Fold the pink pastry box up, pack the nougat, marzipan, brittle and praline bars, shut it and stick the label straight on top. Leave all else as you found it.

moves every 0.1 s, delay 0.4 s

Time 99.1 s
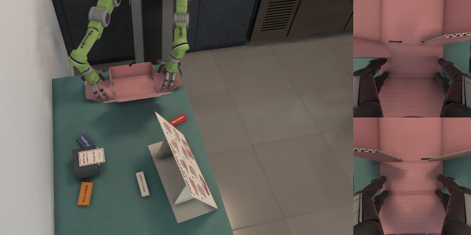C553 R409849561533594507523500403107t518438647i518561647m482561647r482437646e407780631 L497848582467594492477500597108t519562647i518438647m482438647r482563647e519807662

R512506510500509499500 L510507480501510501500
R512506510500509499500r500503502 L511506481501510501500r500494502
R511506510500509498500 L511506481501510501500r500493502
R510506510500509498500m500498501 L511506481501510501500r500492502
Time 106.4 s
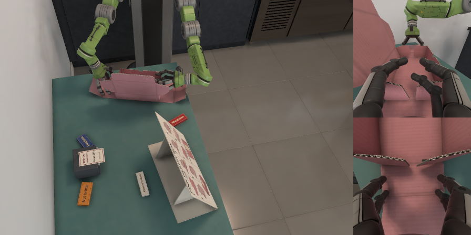C553 R418849568533594497490500400107t518438647i518561647m482561647r482438647e412787646 L488830563401515505507507599021t518521646i518484646m482438646r482505643e532797630

Rm500496501 Lt500486496i500511494m500514497r500496498
L498505501t500492499i500502499m500498501r500510507
L498505501502501500500t500500501i500493503m500486502r500520511
Lt500508503i500485506m500493504r500529513
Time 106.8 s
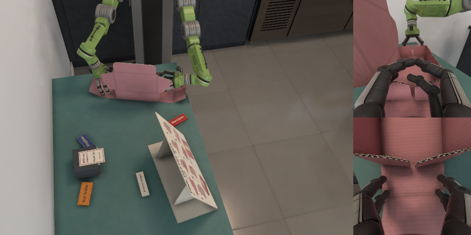C553 R418849569533594497490500400107t518438647i518561647m482562647r482439647e412787645 L488832563401514505506509599000t518511643i518500640m482468646r482494637e532798631

Rm500497500r500510501 L497506502502500500500i500486505m500513502r500532512
L497507502t500506502i500490503m500520500r500532509
L498508502t500501500m500522498r500529506
Li500499500m500517497r500515502
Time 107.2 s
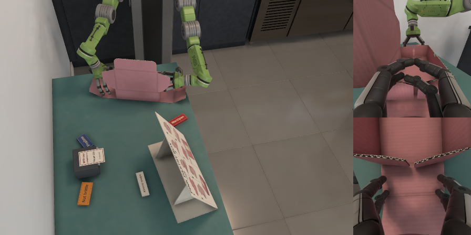C553 R418849568533594497490500400107t518438647i518561647m482561647r482438647e412787646 L488831562401514505506509599000t518509644i518497642m482474645r482491637e532797629

Rm500497501 Lm500515497r500497499
Rr500510502 Li500501500r500489498
Lt500499500m500509497r500488498
hold
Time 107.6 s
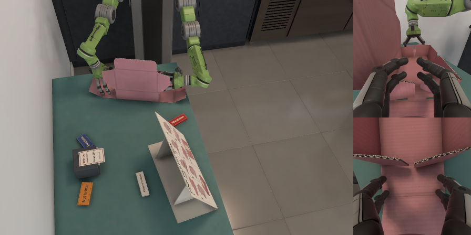C553 R418849568533594497490500400107t518438647i518561647m482562646r482438646e412787646 L487832561401514505506510599017t518516647i518484647m482482648r482523648e532797629

Lm500506497
Lm500505497
Lt500501500i500499500m500503498
Rm500497502r500510503 L500504504507500500500t500507500i500494500m500495499r500506500
